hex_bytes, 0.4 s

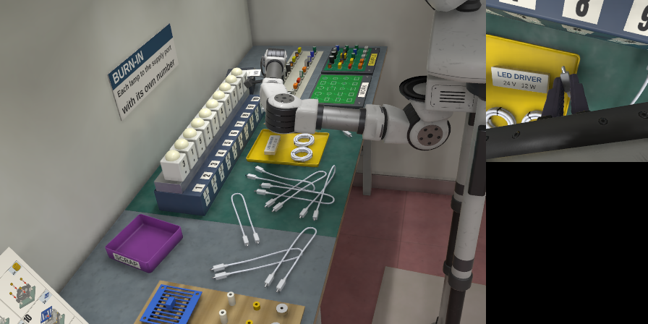R -17 869 1532, -17 99 -3, -11 1 99, 11. Base. Camera 926, -7 56 83, 99 13 0

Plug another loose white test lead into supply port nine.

80AA8B89172C805C62FFF800800800
